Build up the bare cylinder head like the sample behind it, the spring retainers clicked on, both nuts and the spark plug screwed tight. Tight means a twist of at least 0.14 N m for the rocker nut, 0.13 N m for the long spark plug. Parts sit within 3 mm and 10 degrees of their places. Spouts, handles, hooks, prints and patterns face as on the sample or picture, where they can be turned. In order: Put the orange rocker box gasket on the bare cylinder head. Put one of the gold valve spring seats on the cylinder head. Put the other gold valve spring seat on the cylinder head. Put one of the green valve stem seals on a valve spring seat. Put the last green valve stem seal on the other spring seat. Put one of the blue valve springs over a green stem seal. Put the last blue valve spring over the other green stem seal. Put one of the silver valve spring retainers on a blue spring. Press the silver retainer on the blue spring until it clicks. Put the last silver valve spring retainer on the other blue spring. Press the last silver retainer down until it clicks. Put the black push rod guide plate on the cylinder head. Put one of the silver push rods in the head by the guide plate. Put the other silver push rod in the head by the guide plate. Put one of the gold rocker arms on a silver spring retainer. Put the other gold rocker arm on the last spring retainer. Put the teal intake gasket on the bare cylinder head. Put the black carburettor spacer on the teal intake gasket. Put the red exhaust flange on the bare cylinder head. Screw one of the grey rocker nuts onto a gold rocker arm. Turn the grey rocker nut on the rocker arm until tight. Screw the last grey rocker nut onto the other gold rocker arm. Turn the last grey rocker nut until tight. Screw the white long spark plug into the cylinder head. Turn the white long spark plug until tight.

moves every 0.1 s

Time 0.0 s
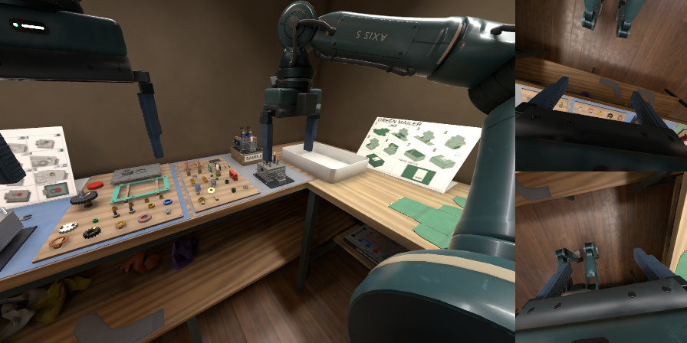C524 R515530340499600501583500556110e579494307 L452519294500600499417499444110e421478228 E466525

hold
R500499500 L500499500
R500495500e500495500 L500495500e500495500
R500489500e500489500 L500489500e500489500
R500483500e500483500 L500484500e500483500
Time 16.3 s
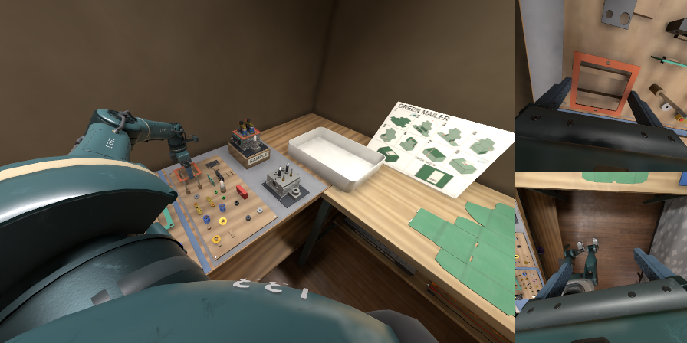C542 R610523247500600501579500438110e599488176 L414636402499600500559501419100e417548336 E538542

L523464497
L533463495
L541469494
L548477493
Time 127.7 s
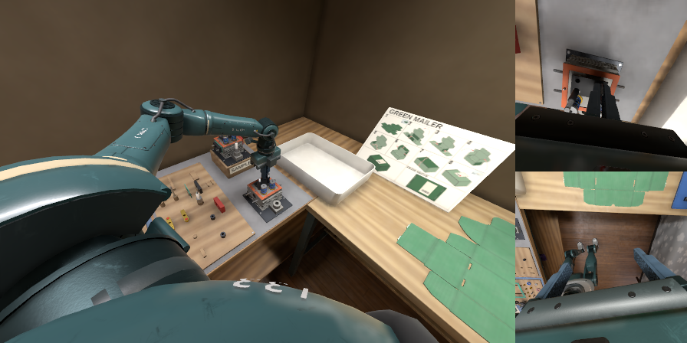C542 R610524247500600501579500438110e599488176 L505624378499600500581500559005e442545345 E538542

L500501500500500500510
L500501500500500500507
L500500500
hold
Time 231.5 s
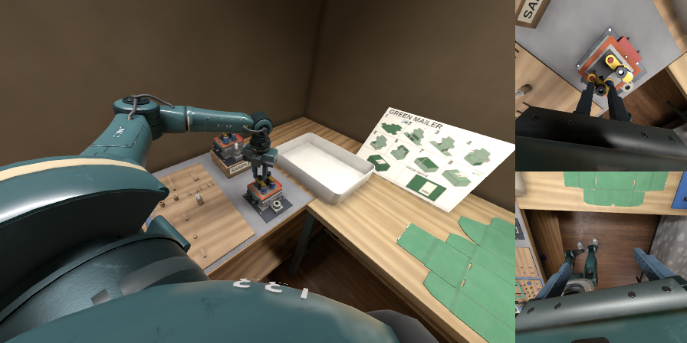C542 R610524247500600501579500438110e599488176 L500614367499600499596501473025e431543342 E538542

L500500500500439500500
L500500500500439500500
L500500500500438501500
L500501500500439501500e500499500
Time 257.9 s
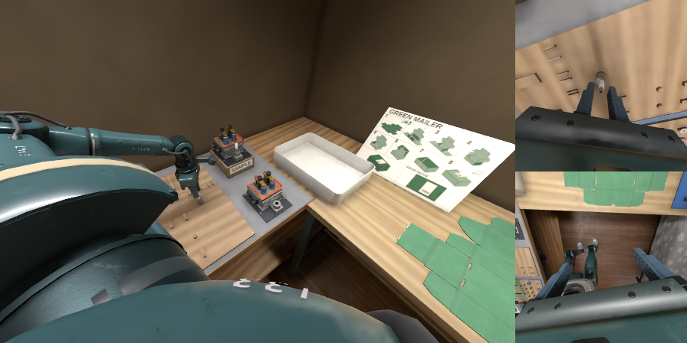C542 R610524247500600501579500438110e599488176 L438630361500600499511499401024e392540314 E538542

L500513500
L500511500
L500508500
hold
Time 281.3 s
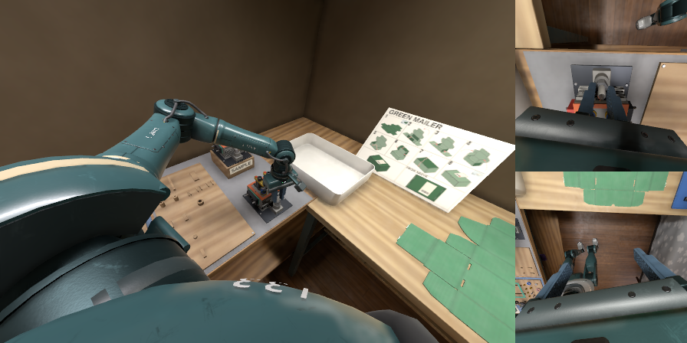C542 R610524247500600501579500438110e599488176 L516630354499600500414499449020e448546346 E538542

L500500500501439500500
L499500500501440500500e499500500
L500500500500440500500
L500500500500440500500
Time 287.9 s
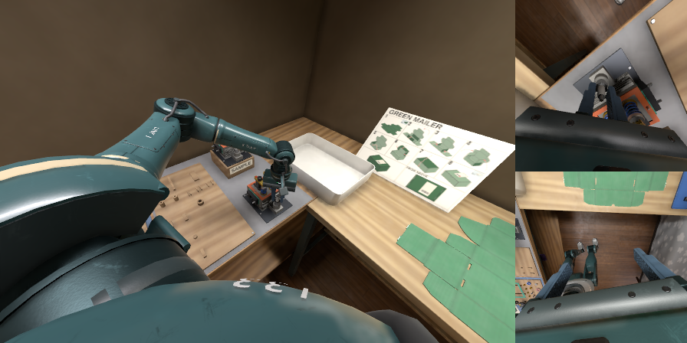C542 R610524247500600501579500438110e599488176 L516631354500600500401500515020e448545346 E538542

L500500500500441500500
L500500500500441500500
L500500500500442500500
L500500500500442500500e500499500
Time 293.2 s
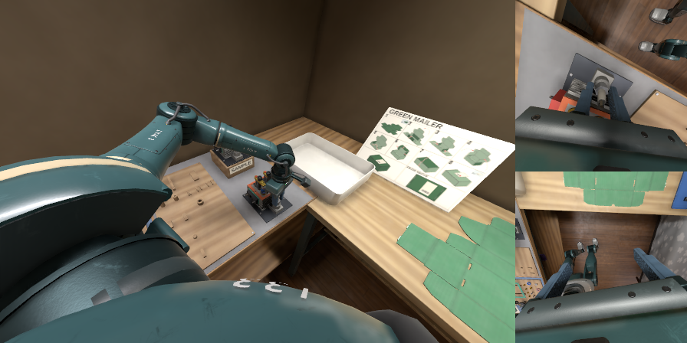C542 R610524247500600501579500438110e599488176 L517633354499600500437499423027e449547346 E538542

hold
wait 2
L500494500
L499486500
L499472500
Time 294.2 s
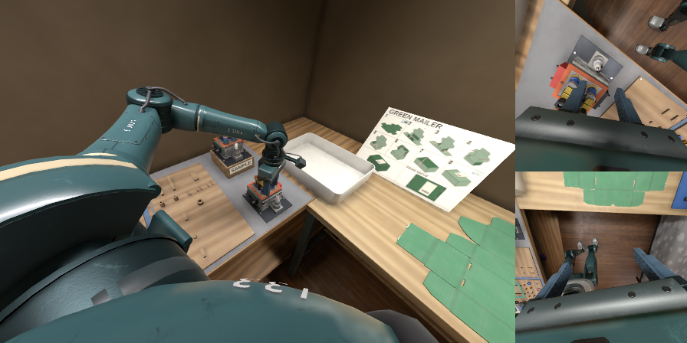C542 R610524247500600501579500438110e599488176 L507615354499600500452500413055e438539345 E538542

L449476504500473500540
L449478503500473500540
L450479503500474500540
L453480503500475500533
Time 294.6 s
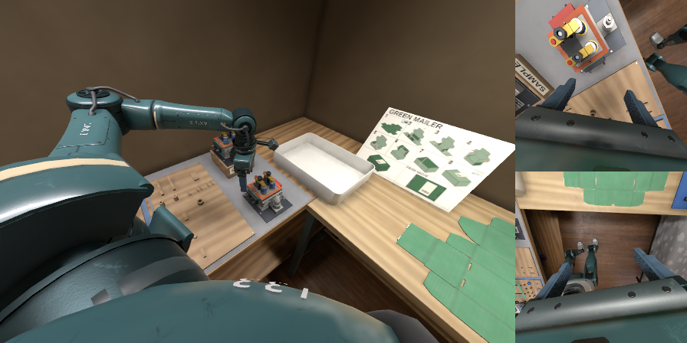C542 R610524247500600501579500438110e599488176 L486605356500600500488500401091e417537336 E538542

L458482503499478500500
L470487502499484501500
L481491501500490501500
L491496501500495501500
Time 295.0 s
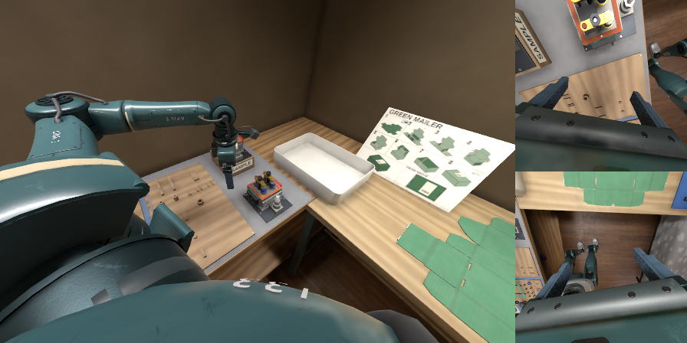C542 R610524247500600501579500438110e599488176 L475600357500600500508500400110e406538329 E538542

hold
hold
L501500500500500500500
hold
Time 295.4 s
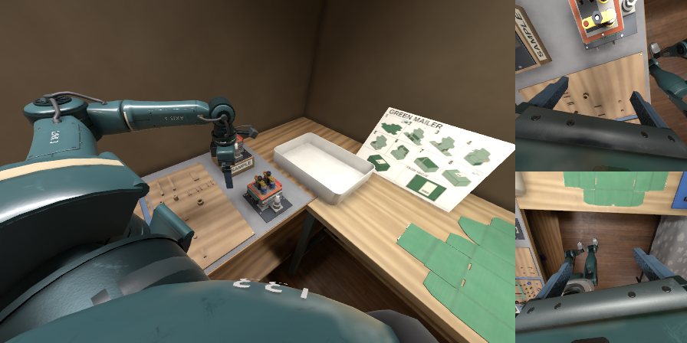C542 R610524247500600501579500438110e599488176 L474600357499600500510500401110e405538328 E538542

hold
hold
hold
hold
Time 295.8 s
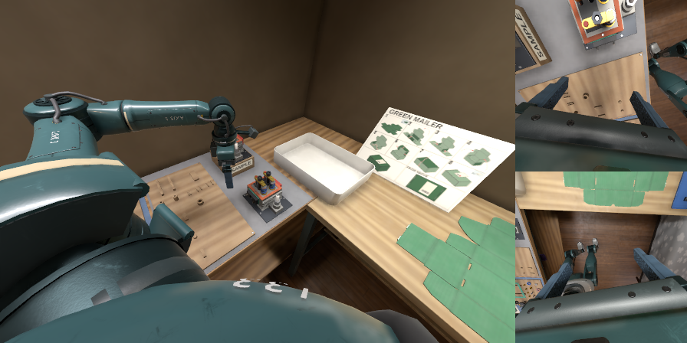C542 R610524247500600501579500438110e599488176 L474600357499600500510500400110e405538328 E538542

hold
hold
hold
hold
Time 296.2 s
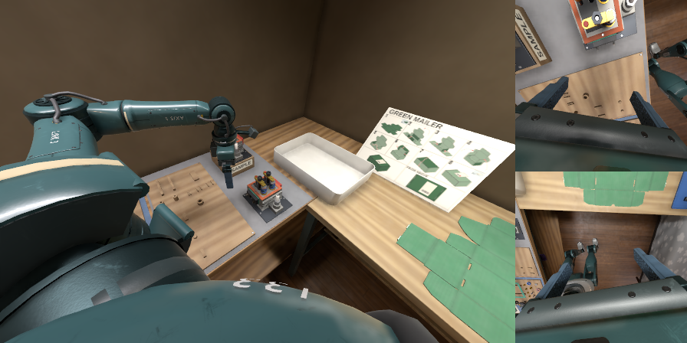C542 R610524247500600501579500438110e599488176 L474600357499600500510500400110e405538328 E538542

done
